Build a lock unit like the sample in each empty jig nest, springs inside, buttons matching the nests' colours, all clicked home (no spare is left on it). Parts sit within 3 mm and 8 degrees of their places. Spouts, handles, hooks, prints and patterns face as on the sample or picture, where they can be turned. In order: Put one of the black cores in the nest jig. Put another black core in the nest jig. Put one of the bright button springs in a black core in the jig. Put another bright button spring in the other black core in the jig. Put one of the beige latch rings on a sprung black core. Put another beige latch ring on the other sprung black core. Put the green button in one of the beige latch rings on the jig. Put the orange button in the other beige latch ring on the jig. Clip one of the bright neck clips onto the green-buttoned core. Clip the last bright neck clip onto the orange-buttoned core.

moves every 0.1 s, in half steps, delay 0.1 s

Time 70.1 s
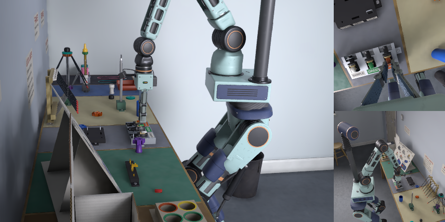C517 R482635656499600500479500598012e517486673

hold
hold
R500510500500500497510
R500502500500500497506
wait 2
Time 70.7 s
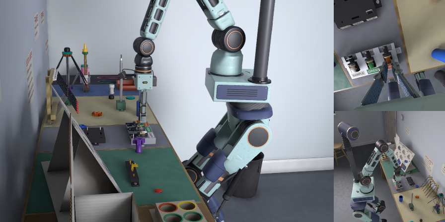C517 R482635656500600500479500598017e517486673

R500502500
hold
hold
R500490500
R496480499
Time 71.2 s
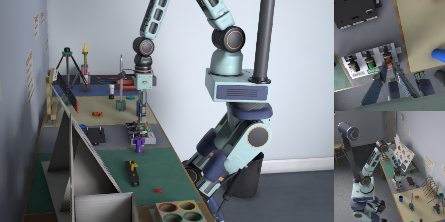C517 R482635656500600500479500598018e517486673

R467476490
R432482478500500500512
R412490474
R405498473
